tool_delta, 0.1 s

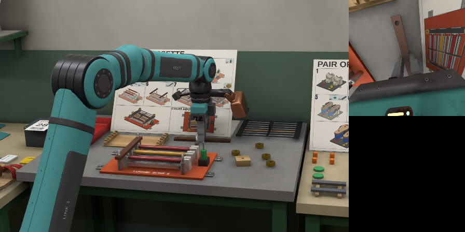R 64 584 1735, 0 100 0, 24 0 97, 17. Camera 598, -1 28 96, 100 4 0

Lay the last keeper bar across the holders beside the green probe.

R499497477500499488483
